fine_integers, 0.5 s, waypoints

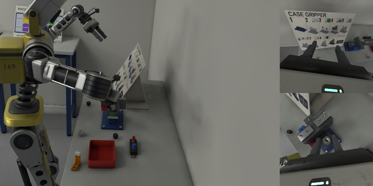R 385 -85 116, 40 44 -80, 74 -67 0, 35. L 393 354 329, 66 -34 -67, -46 -89 0, 62. Base. Camera 99 -1420 821, 27 87 -42, 96 -26 8
38497,-8528,11591,-25278,-11193,-8363,3524,39281,35413,32916,26288,-6381,11724,6238,0,0,0

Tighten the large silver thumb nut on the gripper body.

38402,-8622,11280,-28519,-12646,-626,3524,39286,35433,32911,26281,-6383,11720,6238,-1,-3,-4
